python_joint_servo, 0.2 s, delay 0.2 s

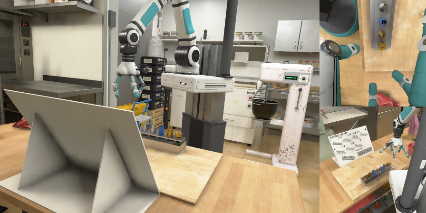R joints -15 13 126 0 40 35, 460 109 208, 0 0 -100, 94 -34 0, 83, tips 0 -50 146, 112 -36 129, 29 40 147, -29 40 146, -108 -35 133. Torso joints 821. Base. Camera 830 1071 361, -48 -85 -19, -87 48 6
arm.servo_j([-0.262, 0.235, 2.201, 0.003, 0.702, 0.606])
arm.gripper.move(0.083)
arm.move_thumb(0.000, -0.050, 0.146)
arm.move_index(0.112, -0.036, 0.129)
arm.move_middle(0.029, 0.040, 0.147)
arm.move_ring(-0.029, 0.040, 0.146)
arm.move_little(-0.108, -0.035, 0.133)
torso.move(0.821)
base.move(0.000, 0.000, 0.000)

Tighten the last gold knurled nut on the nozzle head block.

arm.servo_j([-0.236, 0.118, 2.272, 0.002, 0.753, 0.580])
arm.gripper.move(0.090)
arm.move_thumb(0.000, -0.053, 0.146)
arm.move_index(0.114, -0.037, 0.129)
arm.move_middle(0.031, 0.043, 0.147)
arm.move_ring(-0.031, 0.043, 0.146)
arm.move_little(-0.112, -0.036, 0.129)
